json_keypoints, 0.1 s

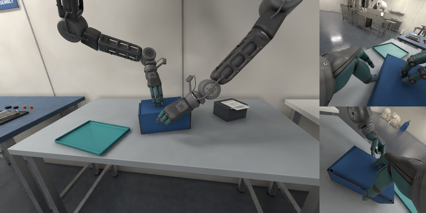R -16 3 124, -3 11 -99, 99 -12 -4, 96, tips 14 -9 123, 21 104 125, 4 106 125, -12 103 121. L 122 -19 82, -60 -38 -71, -53 85 0, 13, tips 15 -27 124, 15 -67 126, 7 -43 74, -10 -40 66. Base. Camera 672 -141 366, -91 19 -37, 23 97 -6
{"right": {"points": [-12.0, -10.5, 243.5, -73.3, 10.3, 127.0, 41.8, -3.8, 121.8], "thumb": [14.4, -9.4, 123.4], "index": [21.0, 103.9, 124.8], "middle": [4.3, 105.9, 124.7], "ring": [-12.0, 103.0, 121.5]}, "left": {"points": [193.9, 25.8, 167.0, 113.3, -5.2, 82.0, 131.0, -33.4, 82.0], "thumb": [15.2, -26.7, 123.9], "index": [15.4, -67.2, 125.7], "middle": [6.6, -42.9, 73.6], "ring": [-10.4, -40.5, 66.1]}, "base": [0.0, 0.0, 0.000]}

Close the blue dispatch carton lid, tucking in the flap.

{"right": {"points": [-10.5, -10.8, 240.2, -77.6, 10.6, 127.1, 37.0, -3.5, 115.9], "thumb": [14.5, -10.5, 123.2], "index": [20.8, 105.0, 125.0], "middle": [3.0, 111.7, 125.3], "ring": [-12.0, 105.2, 121.5]}, "left": {"points": [193.4, 26.2, 167.0, 111.9, -3.5, 82.1, 131.3, -34.4, 82.0], "thumb": [16.5, -24.3, 125.1], "index": [15.3, -66.9, 125.7], "middle": [6.6, -43.0, 73.8], "ring": [-10.4, -40.5, 65.4]}}
